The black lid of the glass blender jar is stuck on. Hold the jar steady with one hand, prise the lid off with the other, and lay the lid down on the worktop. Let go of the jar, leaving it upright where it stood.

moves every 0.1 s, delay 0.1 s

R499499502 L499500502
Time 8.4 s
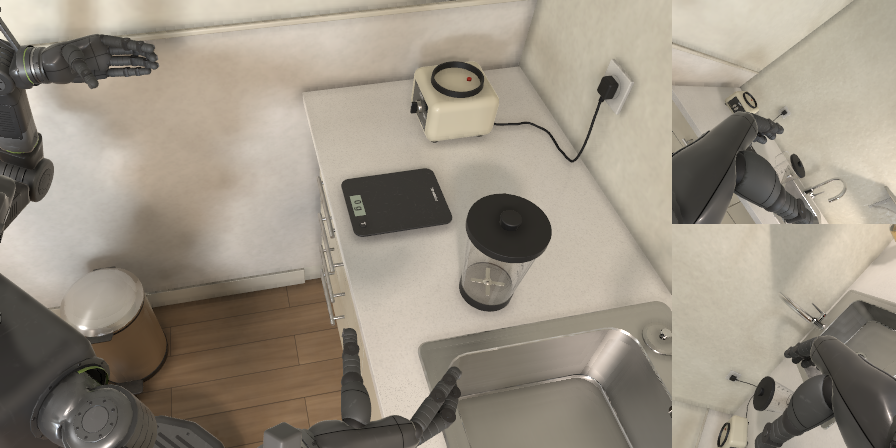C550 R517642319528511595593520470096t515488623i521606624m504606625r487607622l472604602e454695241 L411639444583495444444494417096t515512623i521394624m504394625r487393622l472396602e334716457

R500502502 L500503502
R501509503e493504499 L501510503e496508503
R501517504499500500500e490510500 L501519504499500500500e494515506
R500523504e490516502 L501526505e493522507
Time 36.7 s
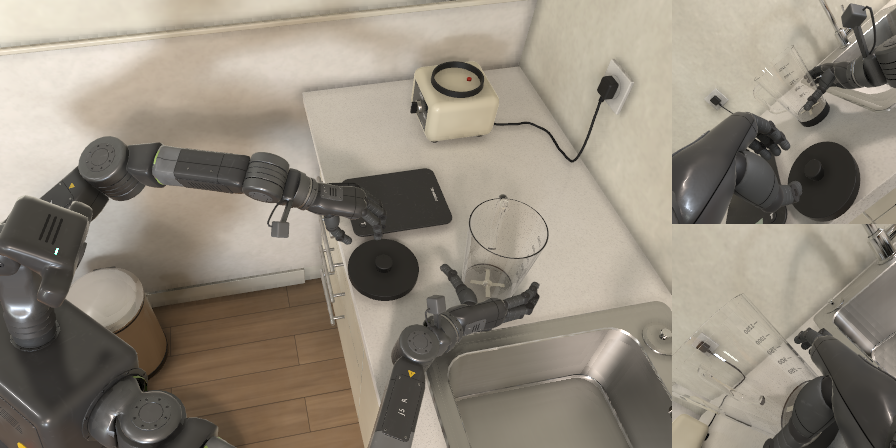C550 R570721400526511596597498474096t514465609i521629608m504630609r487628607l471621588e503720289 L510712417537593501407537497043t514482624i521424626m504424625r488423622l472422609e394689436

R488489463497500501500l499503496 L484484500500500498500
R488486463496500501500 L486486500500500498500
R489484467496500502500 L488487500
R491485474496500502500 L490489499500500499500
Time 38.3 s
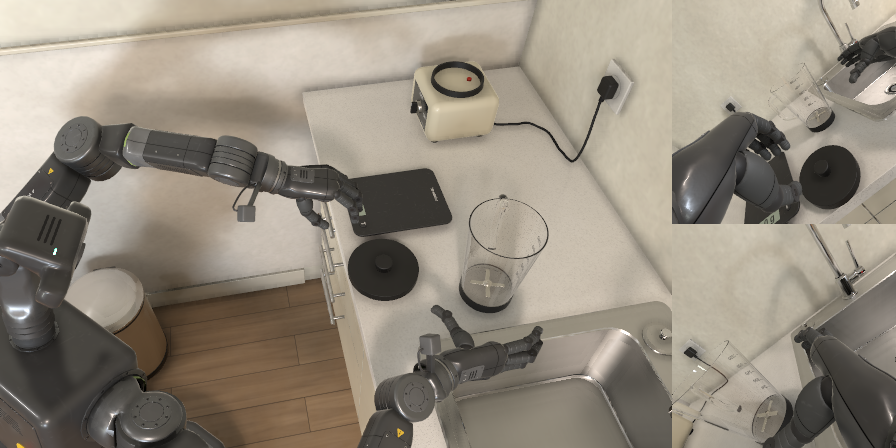C550 R563712373526522594597500474096t515464606i521630607m504630608r487631604l470623586e488711268 L500701417541591501409541497043t514482624i521424626m504424625r488423622l472422609e384683442

hold
hold
hold
hold
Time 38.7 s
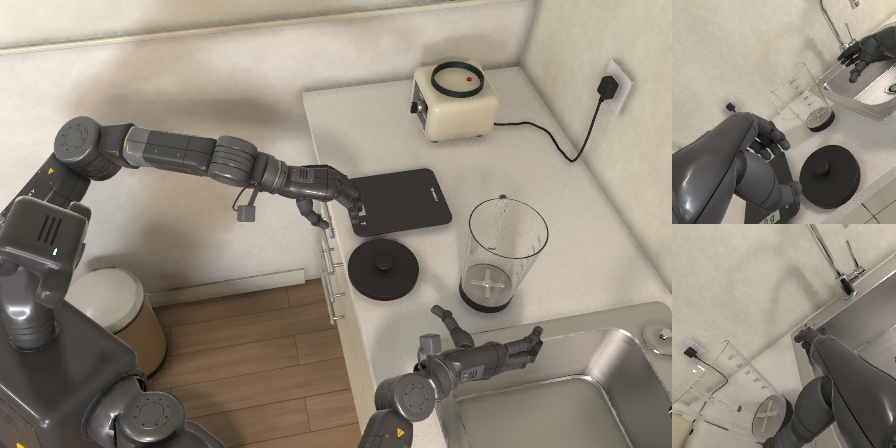C550 R563712373526522594597500474096t515464606i521630607m504630608r487631604l470623586e488711268 L499701417541591501409541497043t514482624i521424626m504424625r488423622l472422609e384683442

done
